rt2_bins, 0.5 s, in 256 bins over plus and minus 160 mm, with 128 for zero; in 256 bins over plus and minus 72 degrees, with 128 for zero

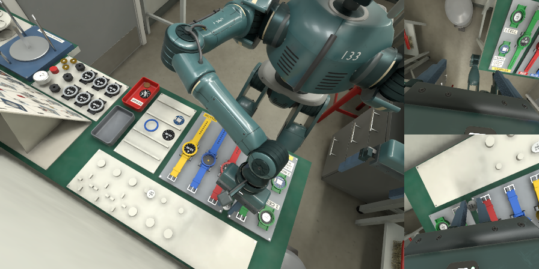R 540 -15 59, 34 -5 -94, -14 -99 0, 23. L 343 232 179, 0 0 -100, 0 -100 0, 110. Base. Camera 676 -68 622, -44 -17 -88, -51 85 9

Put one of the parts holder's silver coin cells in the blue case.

0 66 60 126 127 127 127 209 128 128 128 128 128 128 0 128 128 128
